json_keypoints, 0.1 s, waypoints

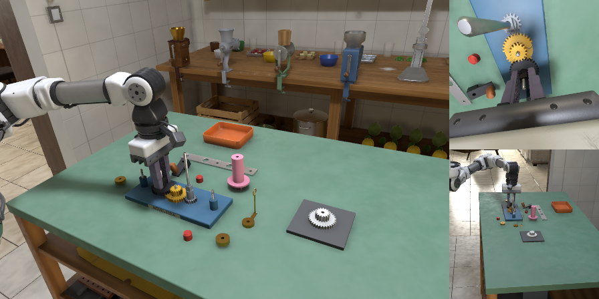R 584 -123 47, 1 0 -100, -98 18 -1, 16. Base. Camera 51 -495 458, 82 33 -47, 34 -94 -6
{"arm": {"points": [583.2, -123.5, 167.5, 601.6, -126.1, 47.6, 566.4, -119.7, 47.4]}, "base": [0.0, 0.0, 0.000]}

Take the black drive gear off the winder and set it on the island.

{"arm": {"points": [583.7, -123.4, 182.5, 593.8, -124.7, 62.5, 574.1, -121.2, 62.5]}, "base": [-0.5, 0.3, 0.000]}
